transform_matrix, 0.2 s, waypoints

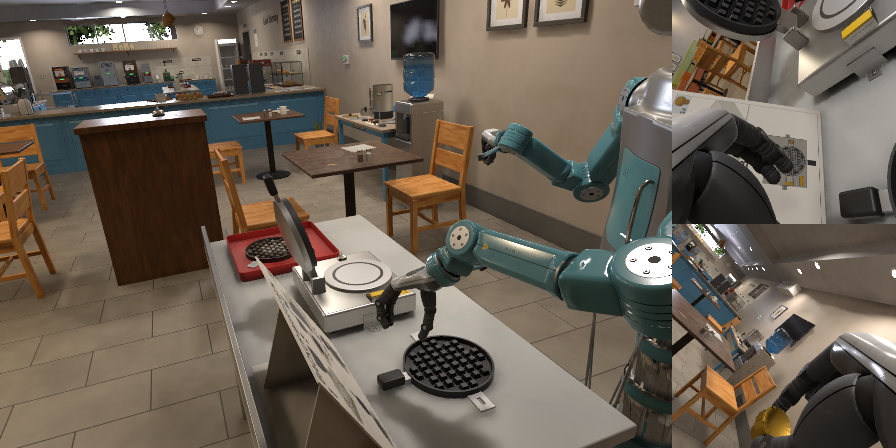R 374 -505 306, 8 -62 -78, 27 -74 61, 13, tips 17 27 125, 16 65 126, 7 45 63. L 549 238 147, 14 18 -97, -92 40 -5, 58, tips 15 -11 124, 21 -83 126, 4 -83 126. Base. Camera 460 995 652, 25 -90 -35, -97 -25 -6
right matrix: 0.960 0.269 0.084 0.374 0.262 -0.741 -0.618 -0.505 -0.103 0.615 -0.782 0.306; gripper: 0.013; thumb: 0.017 0.027 0.125; index: 0.016 0.065 0.126; middle: 0.007 0.045 0.063
left matrix: -0.375 -0.917 0.136 0.549 -0.900 0.395 0.184 0.238 -0.222 -0.053 -0.974 0.147; gripper: 0.058; thumb: 0.015 -0.011 0.124; index: 0.021 -0.083 0.126; middle: 0.004 -0.083 0.126
base: 0.000 0.000 0.000

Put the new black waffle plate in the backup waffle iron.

right matrix: 0.959 0.269 0.085 0.374 0.262 -0.741 -0.618 -0.504 -0.103 0.615 -0.782 0.307; gripper: 0.000; thumb: 0.018 0.043 0.120; index: 0.017 0.049 0.120
left matrix: -0.587 -0.810 0.011 0.569 -0.805 0.585 0.099 0.232 -0.086 0.049 -0.995 0.126; gripper: 0.057; thumb: 0.015 -0.010 0.124; index: 0.021 -0.084 0.126; middle: 0.005 -0.084 0.126
